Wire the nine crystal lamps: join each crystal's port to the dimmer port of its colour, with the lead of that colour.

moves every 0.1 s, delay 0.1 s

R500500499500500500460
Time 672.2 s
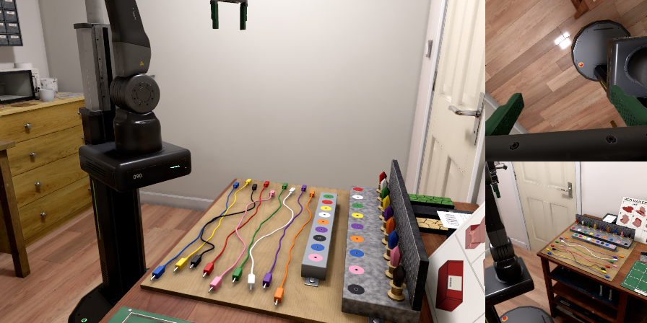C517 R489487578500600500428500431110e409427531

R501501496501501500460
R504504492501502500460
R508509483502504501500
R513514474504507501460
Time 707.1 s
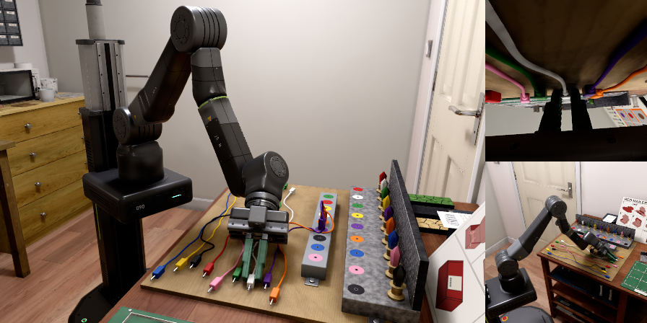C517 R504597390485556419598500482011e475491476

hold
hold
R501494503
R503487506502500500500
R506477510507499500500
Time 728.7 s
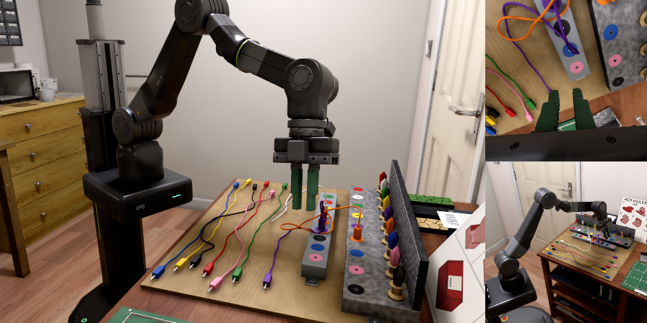C517 R527572407495595468585487448017e475480490

R481515492486494511500
R482517492486494511500
R485519492485494511500
R487520492485494511500
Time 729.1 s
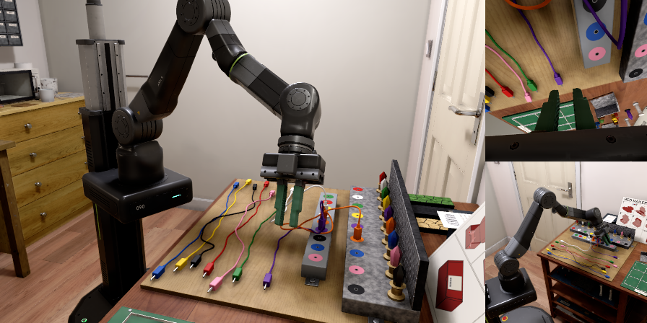C517 R519579404484584447591492459017e476481491

R489520493486494510500
R492518493488494509500
R494514495492496506500
R496510497495498503500
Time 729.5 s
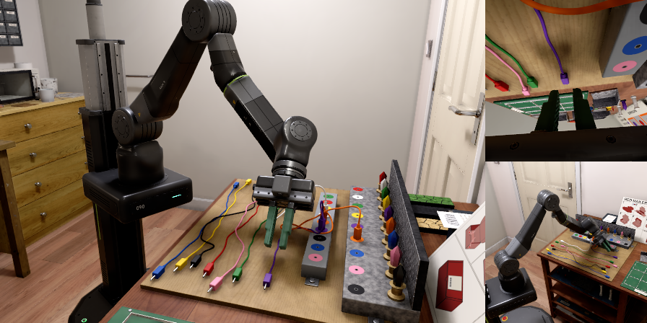C517 R515588400478568430595499468017e480486488

hold
R499500500
R499499500
hold
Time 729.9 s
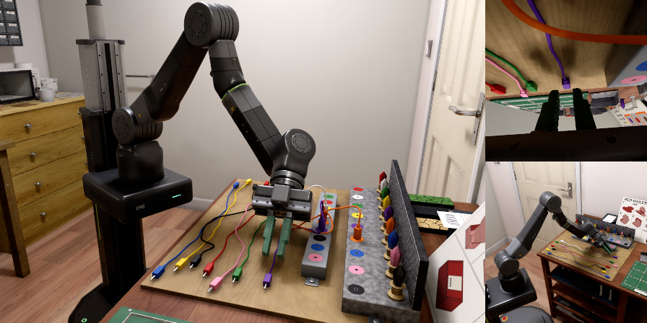C517 R514591399477564427595500470017e481488486

hold
R498501498500499501500
R497503495
R496506491500499500500
R496509488500498500500
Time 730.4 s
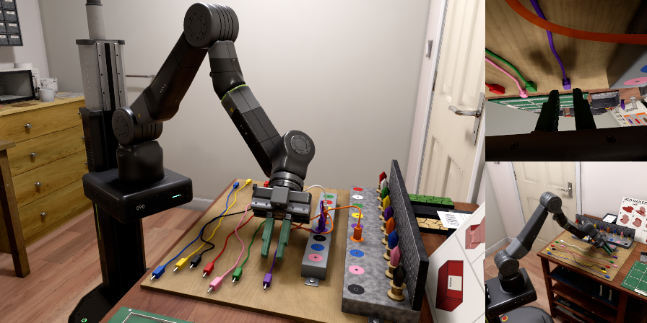C517 R513592398477564427596501471017e481489485

R495510485500498500500
R495509485
R496507490500499499500
R497504494
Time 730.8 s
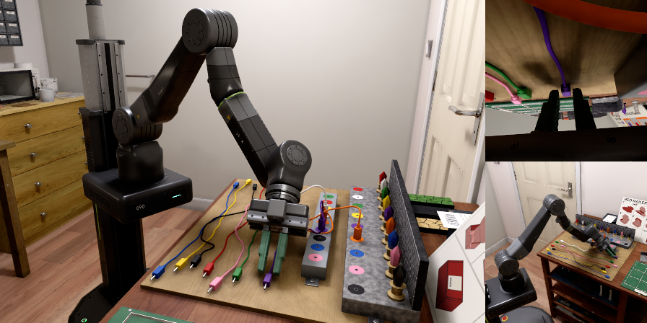C517 R512596392479564426596501473017e481493480

hold
R500500500
R500500501500500500483
hold
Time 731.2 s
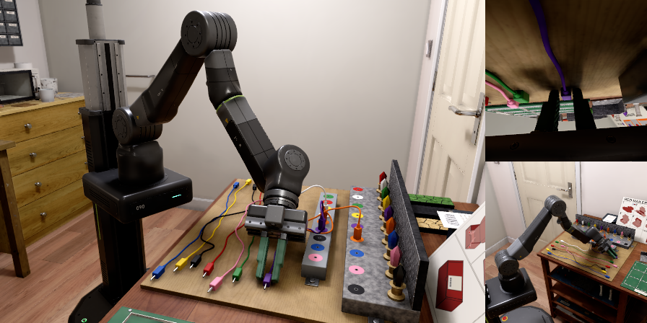C517 R511597390480564426596500474017e480493479

hold
hold
hold
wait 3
R501494502
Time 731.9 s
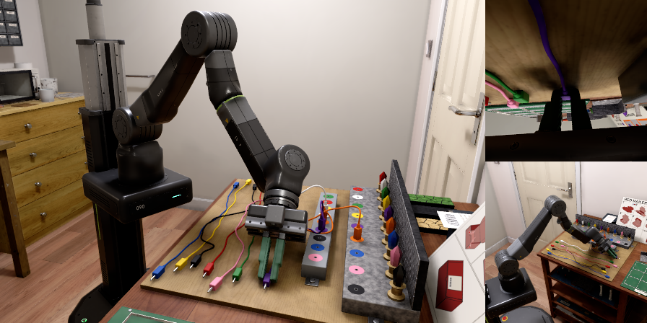C517 R511597390480564426596500474011e480493479

R504487505501501499500
R508476509505503495500
R511469513510505492500
R513466518513506490500
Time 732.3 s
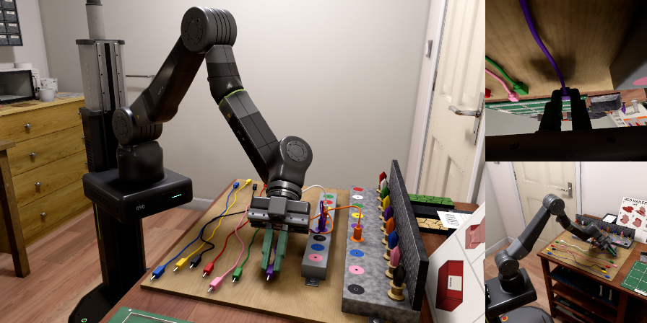C517 R513592392480568429596498472011e480490482

R515468523515506490500
R514471528515507490500
R513475532515507489500
R512480535515507489500
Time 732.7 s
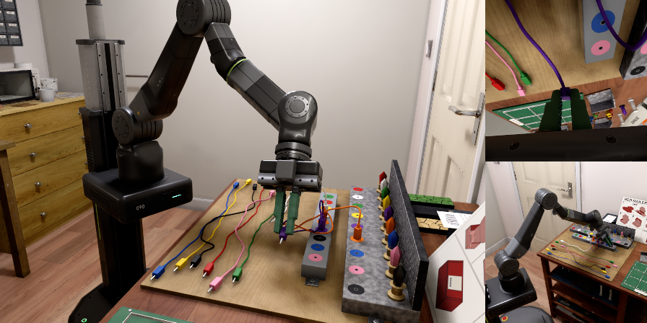C517 R519578402486583446592491462011e476481491

R511483536515507489500
R510486537515507489500
R510487536515507489500
R510487536515506489500
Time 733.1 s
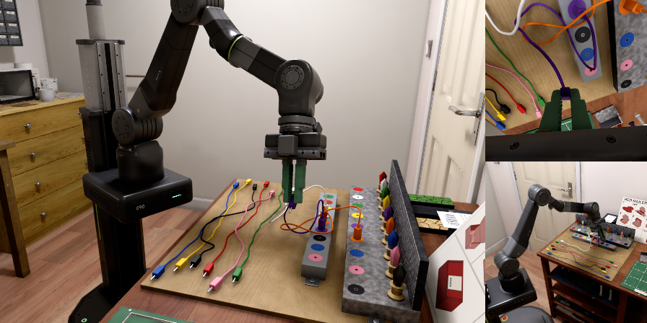C517 R525571417497594467585485450011e471474497

R511488535515506489500
R515489532515507489500
R522491528516507489500
R530493518515507489500
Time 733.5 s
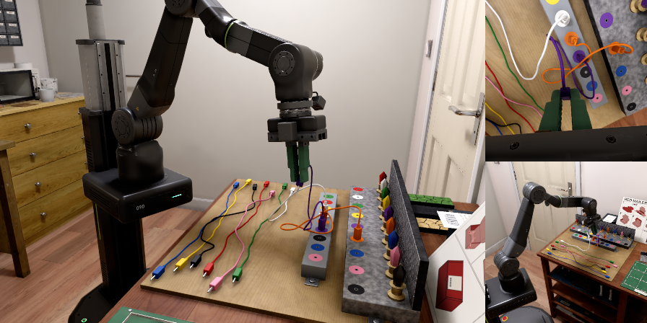C517 R531566432511599488577484439011e467470501

R535496508515507489500
R537499498515507489500
R537501492515507489500
R537503490515507489500
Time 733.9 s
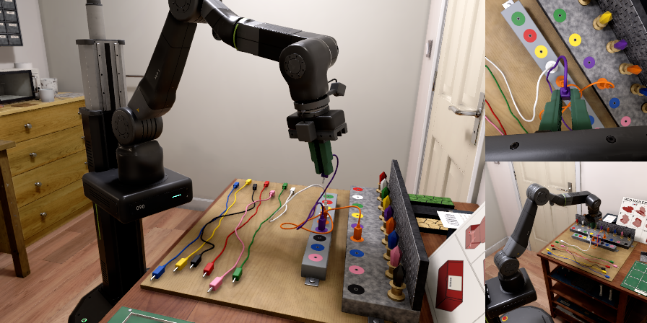C517 R546564437526596508568487428011e471475496

R534508490515507489500
R524520492514507488500
R513531494514507488500
R504536495513507490500
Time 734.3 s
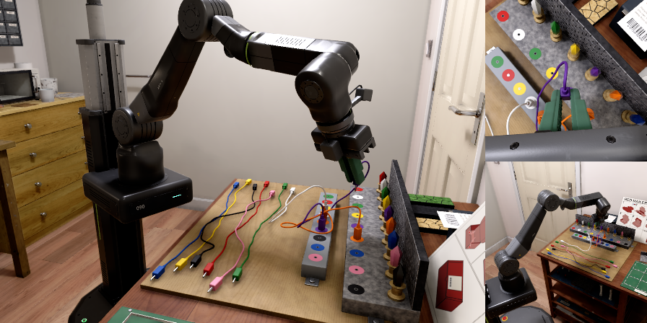C517 R560568433543587525559494419011e478486486

R499536497511505492500
R498528499506503495500
R498518500
R498508500
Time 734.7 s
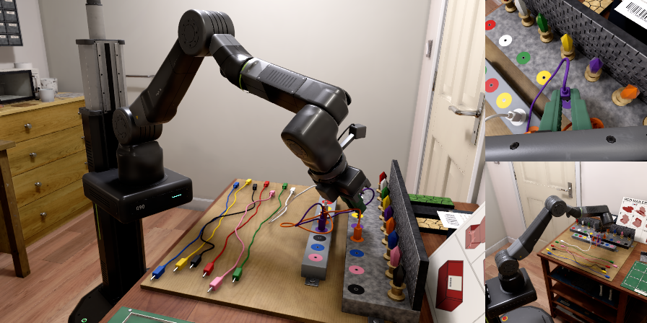C517 R562583431555576534552500415011e479493477

hold
hold
hold
R500501501
R500502502
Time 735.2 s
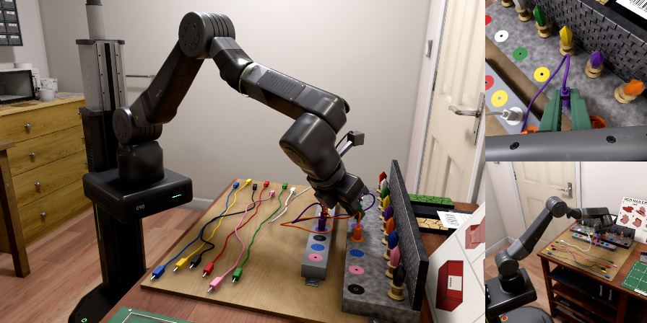C517 R561585431556576534552500415011e479494477

R500503502
R500504501
R500506500
R499507500
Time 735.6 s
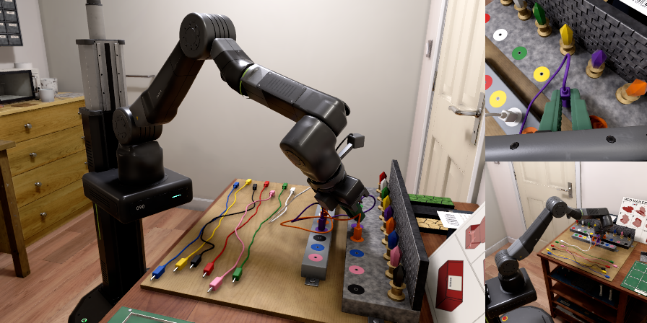C517 R562587431555576534552500415011e480495477

R499505501
hold
hold
R499504501500500501500
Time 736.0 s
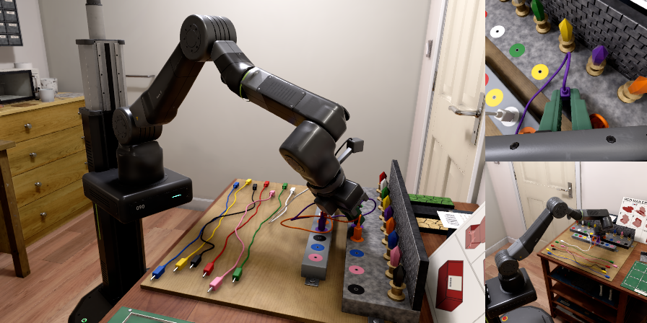C517 R562589431556576534552500415011e480496476

R499507501
R499509501499500502500
R499508501
R499510501499500502500
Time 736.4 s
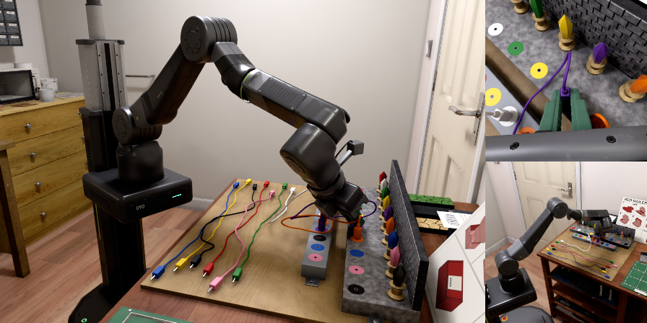C517 R562590431555576534552500415011e480496476

R499512501499500503500
hold
R499511501
R499507501499500502500
R499502501500500501500
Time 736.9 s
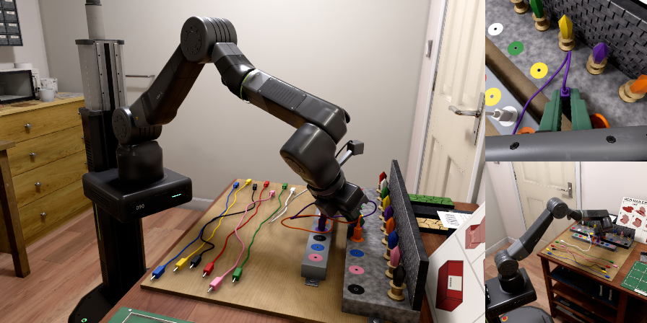C517 R562590431555576534552500415011e481497476

R499501501
hold
hold
R499499501500500500500
hold
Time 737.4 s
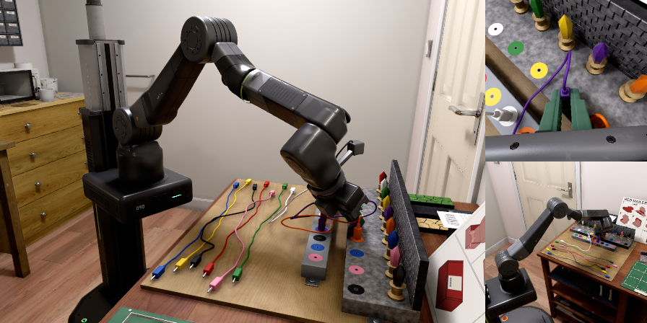C517 R562590431555576534552500415011e480497476

hold
hold
R499499501500500500510
R499499501500500500506
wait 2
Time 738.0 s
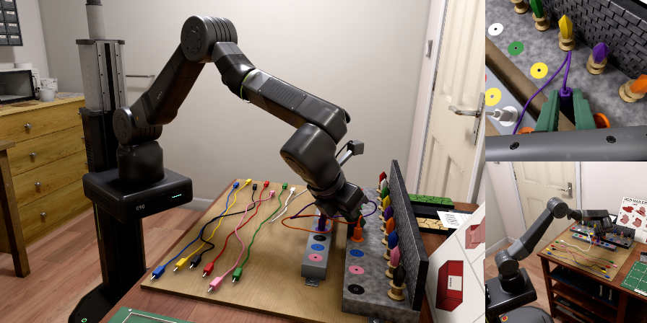C517 R561590431555576534552500415021e480496476

hold
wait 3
R498494500
R497488499499500501500
R495479498496499503500
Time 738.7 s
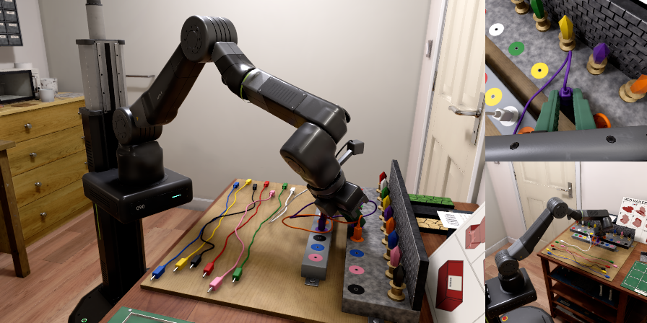C517 R561589431555576534552500415017e480496476

R494473497492497505500
R492471496489495508500
R490472496487495510500
R488473495486495511500
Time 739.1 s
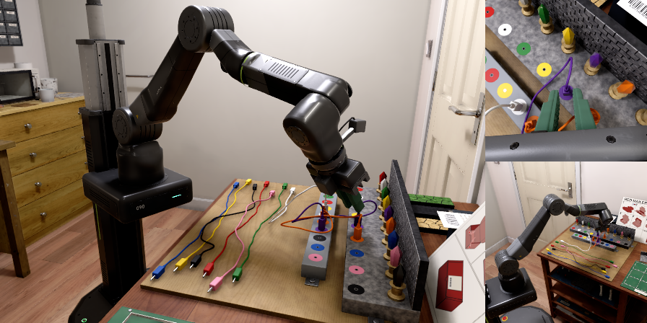C517 R559579430548583528556496417017e478490481

R484475493486494511500
R479481491486494511500
R475486491486494511500
R472492490486494511500
